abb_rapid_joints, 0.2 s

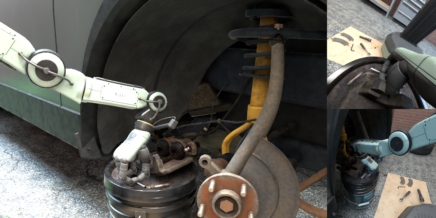R joints 22 46 29 -15 -105 165, 564 -280 359, 7 -13 -99, -99 8 -8, 0, tips 23 45 128, 26 62 124, 8 52 80, -13 50 71. Torso joints 253. Camera -7 -1012 833, 66 71 -25, 73 -68 1
MoveAbsJ [22.1,46.3,29.2,-15.5,-104.9,165.0], vmax, fine, tool0;
g_MoveTo 0.0;
Set_thumb [22.7,45.1,127.7];
Set_index [26.2,61.6,123.9];
Set_middle [8.4,52.0,79.8];
Set_ring [-13.4,49.5,71.3];
Set_torso [253.2];

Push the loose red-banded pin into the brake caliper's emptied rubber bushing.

MoveAbsJ [22.2,46.4,28.3,-15.4,-104.4,165.0], vmax, fine, tool0;
Set_thumb [24.7,61.1,118.7];
Set_index [27.2,54.6,122.9];
Set_middle [8.4,53.0,76.8];
Set_ring [-13.4,50.5,68.3];
